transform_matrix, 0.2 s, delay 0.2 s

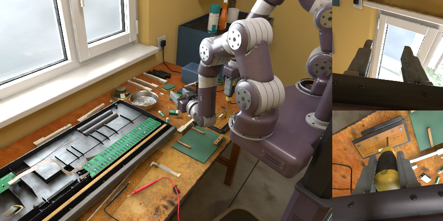R 349 -84 956, -1 1 -100, -3 100 1, 32. L 491 96 933, 98 -21 -6, 21 98 0, 50. Base. Camera -272 793 1553, 63 -52 -57, -62 -79 4
right matrix: -1.000 -0.027 -0.006 0.349 -0.027 1.000 0.006 -0.084 0.005 0.006 -1.000 0.956; gripper: 0.032
left matrix: -0.056 0.213 0.975 0.491 0.008 0.977 -0.213 0.096 -0.998 -0.004 -0.057 0.933; gripper: 0.050
base: 0.000 0.000 0.000

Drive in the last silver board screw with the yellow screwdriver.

right matrix: -0.652 -0.758 -0.003 0.358 -0.758 0.652 0.002 -0.127 0.000 0.004 -1.000 0.956; gripper: 0.000
left matrix: -0.056 0.213 0.976 0.491 0.008 0.977 -0.212 0.096 -0.998 -0.004 -0.057 0.933
